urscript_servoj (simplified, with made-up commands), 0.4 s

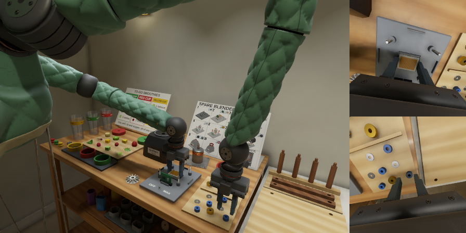R joints -27 115 -49 122 49 -15 76, 270 -683 53, 0 0 -100, -31 -95 0, 33. L joints 66 -19 -108 79 -113 77 86, 449 -459 37, 2 -1 -100, -31 -95 0, 49. Torso joints 921. Base. Camera -314 -654 524, 93 25 -28, 27 -96 3
right: servoj([-0.4693, 1.9996, -0.8504, 2.1244, 0.8509, -0.2572, 1.3351])
right: rq_move(178)
left: servoj([1.1445, -0.3384, -1.8775, 1.3702, -1.9772, 1.3408, 1.5065])
left: rq_move(141)
set_torso([0.921])
set_base([0.000, 0.000, 0.0000])

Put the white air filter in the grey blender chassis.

right: servoj([-0.4666, 1.9993, -0.8526, 2.1253, 0.8491, -0.2580, 1.3361])
left: servoj([1.1444, -0.3384, -1.8773, 1.3713, -1.9760, 1.3421, 1.5072])
left: rq_move(106)
set_base([0.000, 0.000, 0.0001])
